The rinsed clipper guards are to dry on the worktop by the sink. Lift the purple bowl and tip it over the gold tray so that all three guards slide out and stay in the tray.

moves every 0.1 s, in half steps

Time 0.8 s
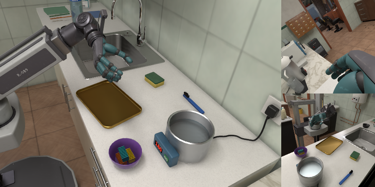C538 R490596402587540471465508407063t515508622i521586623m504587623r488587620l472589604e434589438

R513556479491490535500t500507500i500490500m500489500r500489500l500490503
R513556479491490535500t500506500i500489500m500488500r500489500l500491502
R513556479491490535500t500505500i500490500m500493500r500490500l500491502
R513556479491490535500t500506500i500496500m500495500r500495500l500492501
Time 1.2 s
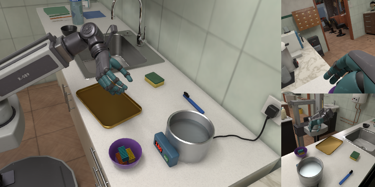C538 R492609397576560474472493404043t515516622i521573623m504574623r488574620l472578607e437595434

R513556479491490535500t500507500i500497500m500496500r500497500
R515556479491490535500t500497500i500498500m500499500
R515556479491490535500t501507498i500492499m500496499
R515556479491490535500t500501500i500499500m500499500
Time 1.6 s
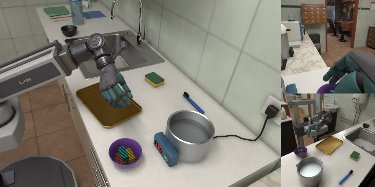C538 R494622392560576475483481403034t515521622i521568623m504571623r488572620l472574607e442601429

R515556479491490535500t500505500
R515556479491490535500t500511498i500497500m500497500
R515556479491490535500t500501500i500502500m500501500
R514554481492490533500t500499500m500501500l500499500
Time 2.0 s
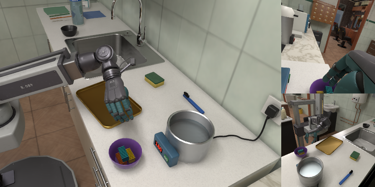C538 R496635388540587473497472404028t515527621i521569623m504570623r488572620l472574607e449608426

R511548485493492529500t500496501
R510536488493494521500i500501500
R509526492495496515500
R506514495497498510500
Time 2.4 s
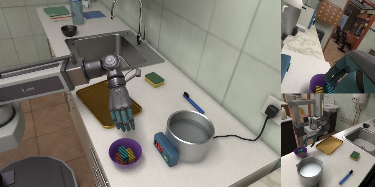C538 R497642385528592471506468405032t515524622i521571623m504571623r488572620l472573607e454613424

R503506499
hold
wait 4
R504500501
hold
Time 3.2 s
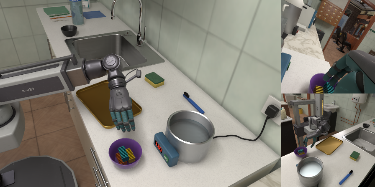C538 R498643385528592471506468405032t515524622i521571623m504571623r488572620l472573607e454613424

hold
R500502500
R499514497500498500500
R496530492
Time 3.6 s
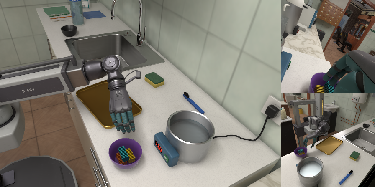C538 R497645384528592471507468406032t515524622i521571623m504571623r488572620l472573607e454614424

R496548486
R498560485502500501500
R500556487
R501546490t500502500i500499500m500498500r500497500l500495500
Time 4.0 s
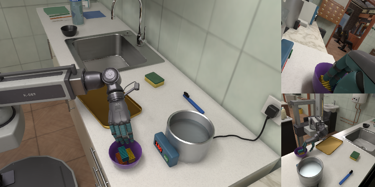C538 R497657381528592472507469405032t515524622i521571623m504571623r488572620l472573607e452623421

R502532494t500505500i500496500m500495500r500494500
R503518497i500496500r500494500l500494500
R501510496t500504500i500496500m500495500r500494500l500494500
R501504496t500504500i500495500m500495500r500494500l500494500
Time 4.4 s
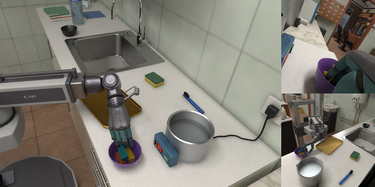C538 R497660380528592472507469405022t515529622i521566623m504565623r488565620l472565607e452627420

R502500494t500504500m500495500r500494500l500501500
Rt499504500i500495499m500495500r500494500
R503500497t499504500i500495499m500495500r500494500
R503500497t500504500m500495500r500494500
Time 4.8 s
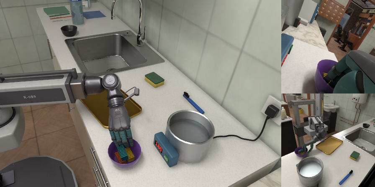C538 R497660379528592472507469405012t515534622i521560622m504560623r488557620l472567607e453627419

R503502497t500504500i500499500m500494500r500494500
Rt500504500m500494500
R502504501t500499500i500499500m500494500
Rm500494499
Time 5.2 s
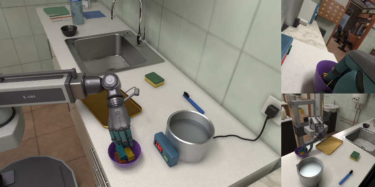C538 R497659379528592471507468405008t515534623i521559622m504555624r488552620l472567607e453627419

Rt500500499i500496499m500495499
Ri500496499
Ri500499500
R502500501t500507498i500498500m500499500r500498500
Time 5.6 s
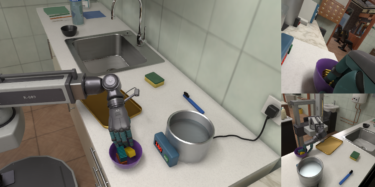C538 R497660379528592472507469405004t515535622i521557622m504551623r488552620l472567607e453627419

Rt501516494i499494498m500497498l500499500
Rt503525489i499488496m501494497r500500499
R500496500t503523489i499487495m501494496r501494498
R499486502i499486495m501494497r501493497
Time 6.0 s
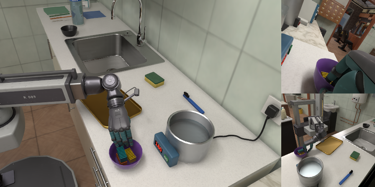C538 R497660379528592472507469405000t516540620i521556621m505549622r488551620l473566607e452627418

R496470513498502499500t502521490m500493497r501494498
R493452536496508499500
R490448560496514499500i501485495
R486464586496520499500t500520490i501486495
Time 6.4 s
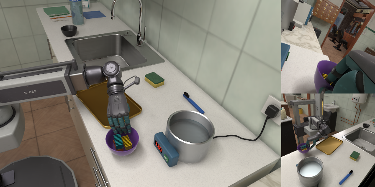C538 R494650388526591468499467406000t518540621i521555621m504548622r488549619l473566607e453621426

R484480600498522499500
R485490604501522498500
R486494605502520492500t498521489i499488495m500495497
R491490604507520483500
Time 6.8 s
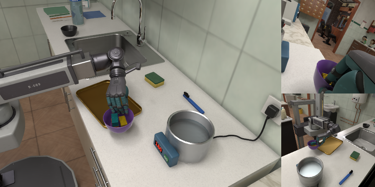C538 R491647411526590465483468407000t518540621i521555621m504548622r488549619l473566607e456618445

R496488599510518476500
R501486592509516471500
R503486585509516469500
R507488578510514468500t497521489i500487495
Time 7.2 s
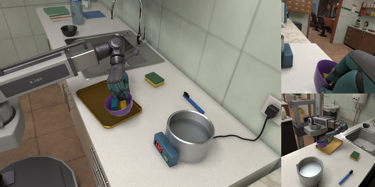C538 R492644430541585466465480408000t518540620i520555621m504548622r488549619l473566607e455615462

R508490569508512467500
R508492563506510468500
R507494550504508472500
R506496535505506478500t496520490
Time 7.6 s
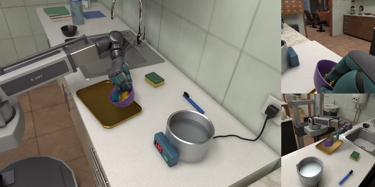C538 R494642443557575465456492411000t518540620i521555621m504548622r488549619l473566607e454615473

R504498522504504487500
hold
R502500501500500500500
R503500499
hold
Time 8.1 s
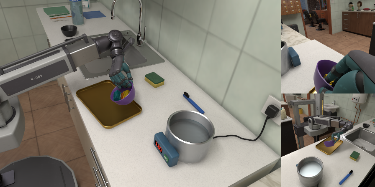C538 R494642445559573466454495411000t517540620i521555621m504548622r488549619l473566607e453615475

hold
Rt495520490
hold
R503500499
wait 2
R503500499500502494500t494520490
R503502499501502484500
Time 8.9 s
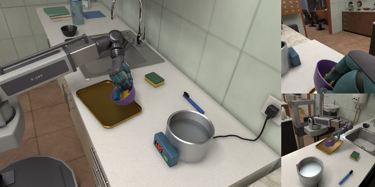C538 R494642445560572465454496412000t517540621i521555621m504548622r488549619l473566607e453615475

R504504501501504475500
R504506501502506467500
R502510501501508465500
R500510500499508464500
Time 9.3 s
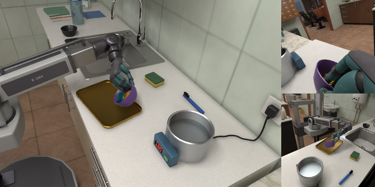C538 R495643445573557463450508414000t517540621i521555621m504548622r488549619l473566607e449620476

R497510501499508464500
R494508500501506465500
R494504498500504466500t493520490
R496502499501504471500
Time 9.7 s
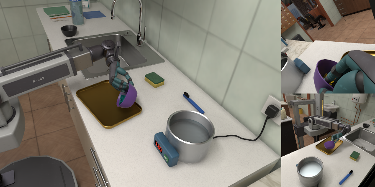C538 R494643444584535458450521416000t517540621i521555621m504548622r488549619l473566607e444627476

R497500501501502475500
R497500501501502477500
R498500499501502477500
R500500500503502476500
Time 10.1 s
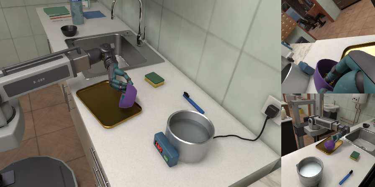C538 R493643445588519457453531417000t516540621i521555621m504548622r488549619l473566607e441631477

R500500500501502475500
R500500500501502477500
R498498499501500477500
R497496501501500477500
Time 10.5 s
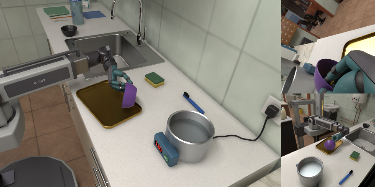C538 R493642445590503456458540418000t516540621i521555621m504548622r488549619l473566607e440635477

R497494501501502475500
R498492499501502475500t492520490
R494490500501502475500
R492488500502502473500
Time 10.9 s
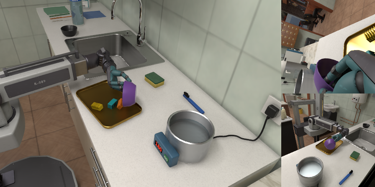C538 R492640445588486454465548419000t516540621i521555621m504548622r488550619l473566607e438638477

R492488500501502471500
R490490499500502473500
R491496501500502479500
R494498500500500485500
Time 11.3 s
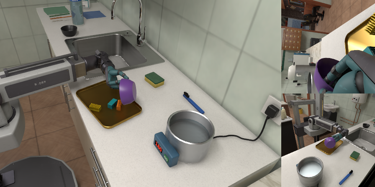C538 R489637445583470453474554420000t516540621i521555621m504548622r488550620l473566607e436640477

R498498499500500492500
hold
hold
R510488495501498504500
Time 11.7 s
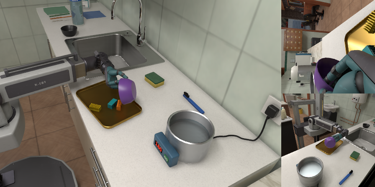C538 R489637445582467453476555420000t516540621i521555621m504548622r488550620l473566607e436641477

R519476491501496511500
R530474484500490519500
R539476476501484525500
R541480469499484531500
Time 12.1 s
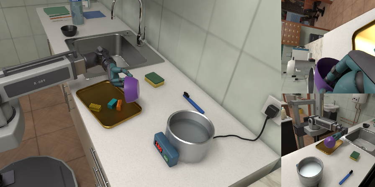C538 R495632442588478459475553419000t516540621i521555621m504548622r488550620l473566607e438633473

R541486469498482535500
R535494467496482534500
R530498465496484534500
R524498463496484534500
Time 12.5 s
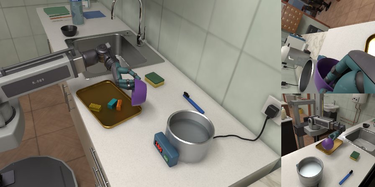C538 R502631435596501471473544414000t516540621i521555621m504548622r488550620l473566607e440625463

R520498462494484534500
R514500460492484533500
R511500459491486535500
R507502458491486535500
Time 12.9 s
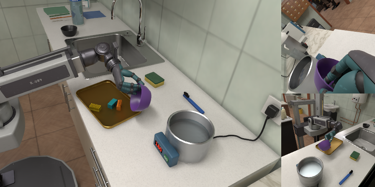C538 R505631427595525482474533409000t516540621i521555621m504548622r488550620l473566607e442619453

R505504458489486534500
R501506456489488534500
R497506455489488534500
R493506454487488534500
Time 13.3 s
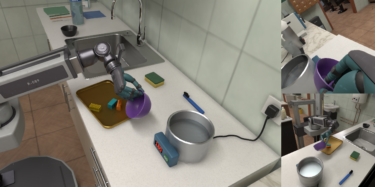C538 R505633417587548489477519405000t516540621i521555621m504548622r488550620l473566607e443614444

R492508451487490536500
R492510451487490536500
R493512450486490533500
R489516448486490533500
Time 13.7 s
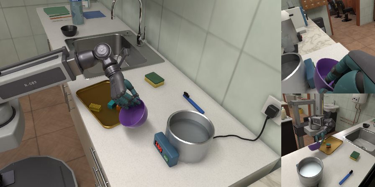C538 R502636407573568490482504402000t516540621i521555621m504548622r488550620l473566607e445611435

R489518446485490535500
R490520445483490535500
R491526443484492533500
R491530441482492532500
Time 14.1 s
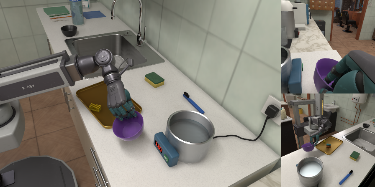C538 R499641394554583486491490401000t516540621i521555621m504548622r488550620l473566607e447612426

R491536441482490532500
R494546439482490532500
R495556442483490528500
R500556458487494521500
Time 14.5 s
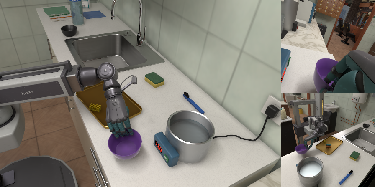C538 R496652380535591478503476403000t516540621i521555621m504548622r488550620l473566607e450619418

R503552478492496512500
R505538491
R504524499
R504510501
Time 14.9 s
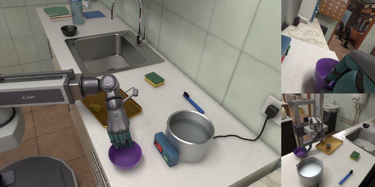C538 R497660377530592476506473404000t516540621i521555621m504549622r488550620l473566607e451626416

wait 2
Rt495511496i499494498m501497499r500497499
Rt499500500i500501500m500501500r500501500
Rt500499500l500501500
R502504501
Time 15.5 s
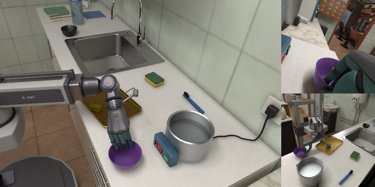C538 R497660377530592476506473404000t516538621i521556621m504550622r488551620l473566607e451627416

Rt500499499i500501500m500501499r500501500l500502500
Rm500501500l500502500
Rt499495500i500504501m500506500r500505500l500505500
Rt499494501i500505502m500510501r500508500l500503500
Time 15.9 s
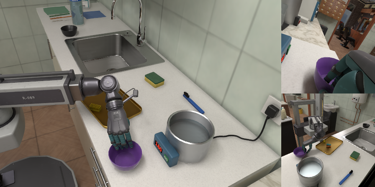C538 R497661377530592476506473404004t516536621i521558622m504552622r488553620l473569607e451627416

Rt499495501m500510501l500502500
Rt500499501r500507500
R501496503t500498500i500503500m500505500r500506500l500501500
R501488503t500494500i500506500m500507500r500508499l500506500
